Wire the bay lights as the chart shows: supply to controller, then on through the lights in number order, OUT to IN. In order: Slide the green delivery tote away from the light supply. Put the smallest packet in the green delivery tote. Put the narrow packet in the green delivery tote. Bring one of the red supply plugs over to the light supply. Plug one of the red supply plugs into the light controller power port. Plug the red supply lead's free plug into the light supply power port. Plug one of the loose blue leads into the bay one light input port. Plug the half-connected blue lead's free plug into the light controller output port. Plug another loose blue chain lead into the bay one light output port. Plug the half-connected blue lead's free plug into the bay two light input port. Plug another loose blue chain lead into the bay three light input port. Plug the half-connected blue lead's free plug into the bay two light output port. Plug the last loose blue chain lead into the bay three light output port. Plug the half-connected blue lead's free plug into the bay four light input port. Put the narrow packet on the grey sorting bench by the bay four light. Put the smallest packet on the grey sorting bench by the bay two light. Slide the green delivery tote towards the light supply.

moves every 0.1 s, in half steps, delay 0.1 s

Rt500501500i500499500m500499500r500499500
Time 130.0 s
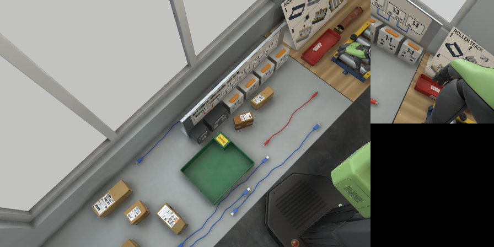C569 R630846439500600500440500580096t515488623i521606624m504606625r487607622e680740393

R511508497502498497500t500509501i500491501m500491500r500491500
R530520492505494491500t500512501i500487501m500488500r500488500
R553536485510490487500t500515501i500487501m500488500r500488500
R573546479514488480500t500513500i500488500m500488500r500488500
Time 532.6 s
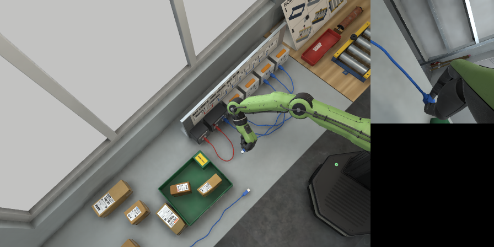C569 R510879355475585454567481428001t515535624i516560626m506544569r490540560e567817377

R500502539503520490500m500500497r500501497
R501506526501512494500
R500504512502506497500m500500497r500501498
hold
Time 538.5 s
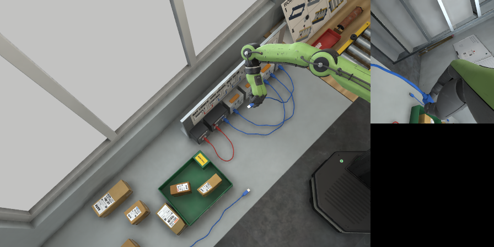C569 R520828387469587462547479414002t515536624i516560626m506545563r490543555e580767396

hold
hold
hold
hold
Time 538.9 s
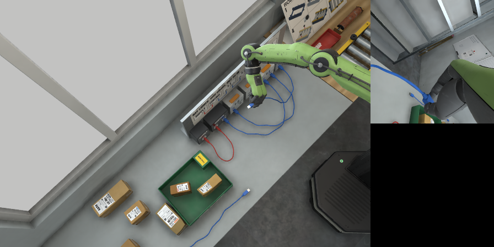C569 R520828387469587462547479414002t515536624i516560626m506545563r490543555e580767396

R506524501501504498500
R516550505502508497500
R526576511501512494500
R532590512503516495500
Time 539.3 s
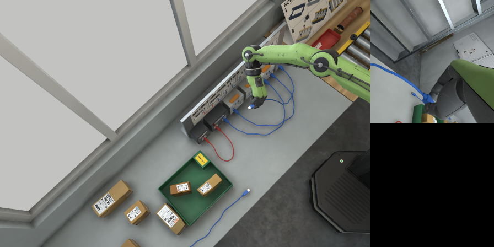C569 R522834387470588464543479412002t515536624i516560626m506545563r490543555e582770398

R537600513506520494500
R539600512508522495500
R539598512508522495500
R540598515509524496500
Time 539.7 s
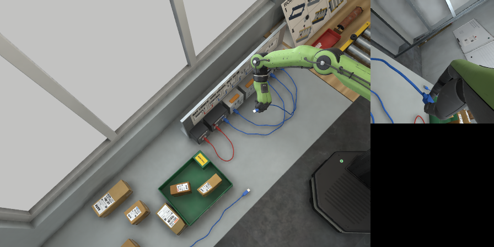C569 R529855390469591472529481406002t515536624i516560626m506545563r490543555e589777403

R538598518512528500500
R529592517515530502500
R498564520517528510500
R464538521518526517500
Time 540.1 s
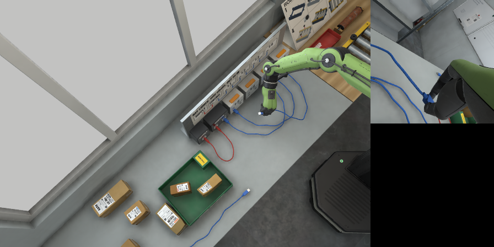C569 R536875394464592486510489401002t515536624i516560626m506545563r490543555e596783407

R447522522514526523500
R449524523510528522500
R459530527507530523500
R465534528507530523500
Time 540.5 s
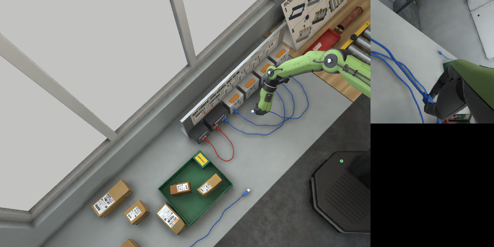C569 R525880400450587503492499400002t515536624i516560626m506545563r490543555e599789407

R471534525507528520500
R476532521506524517500
R482526515504520512500
R488518512505514508500
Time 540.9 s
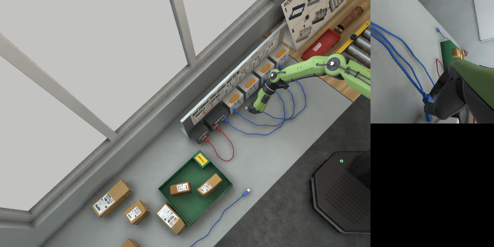C569 R520886405441579516474501404002t515536624i516560626m506545563r490543555e603799406

R494508506
hold
hold
R497502501498508499500
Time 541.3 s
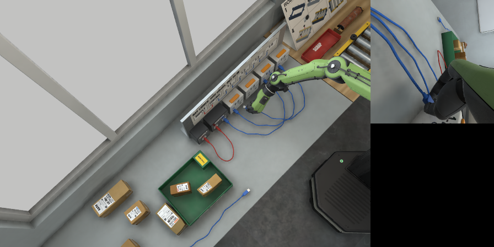C569 R519888407440578520469502405002t515536624i516560626m506545563r490543555e603800405

R495504501498516496500
R492506502497524493500
R491506504497528493500
R491508504497532493500
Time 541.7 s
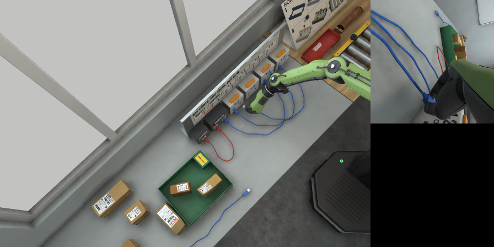C569 R517889407446580526458501409002t515536624i516560626m506545563r490543555e603800405

R492508505496532495500
R493508503495532497500
R493508503495532497500
R493506503497528498500
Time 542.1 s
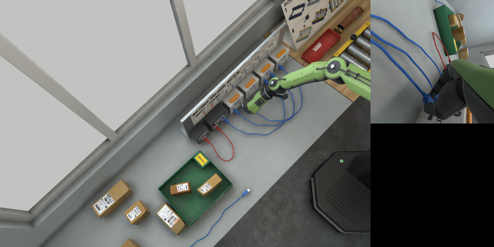C569 R516891409456583535439500421002t515536624i516560626m506545563r490543555e604801404

R493508503496522500500
R492508505499514502500
R494510506501508503500
R495506504
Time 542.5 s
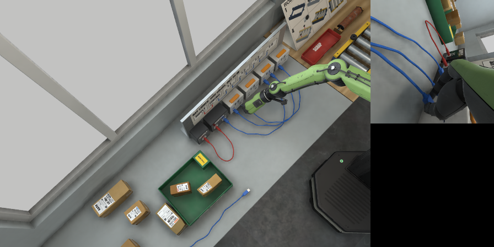C569 R515893410461583539428498431002t515536624i516560626m506545563r490543555e604804403

hold
hold
hold
R498500499503502499500
R498498499504506498500
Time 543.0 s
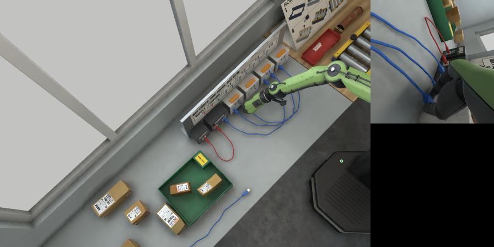C569 R515893410460583540427498431002t515536624i516560626m506545563r490543555e604804402

R498498499505508499500
R498498499505508499500
R497498501
hold
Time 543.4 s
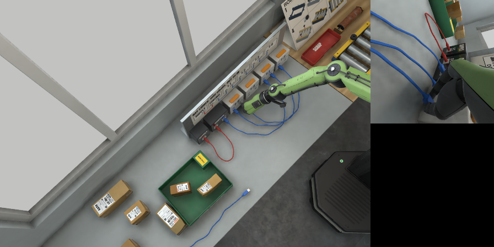C569 R515893410463582544424501435002t515536624i516560626m506545563r490543555e604804403

R495500504500500500500
R495500504
R495500504500500500500
R495500504499500502500
